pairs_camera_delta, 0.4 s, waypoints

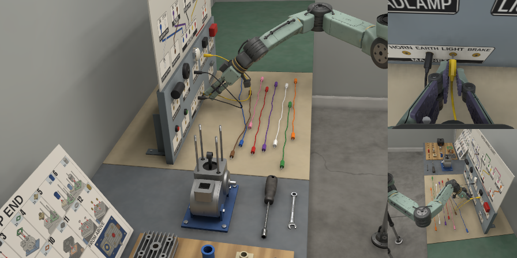R 68 -141 1686, -62 58 53, 21 -52 83, 12. Base. Camera 812, -8 -85 -52

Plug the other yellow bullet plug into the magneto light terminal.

position x=+0 y=+3 z=+2 rotation rx=-0.1 ry=+0.0 rz=-0.2 grip=-12 | base forward=+0 left=+0 turn_left=+0.0
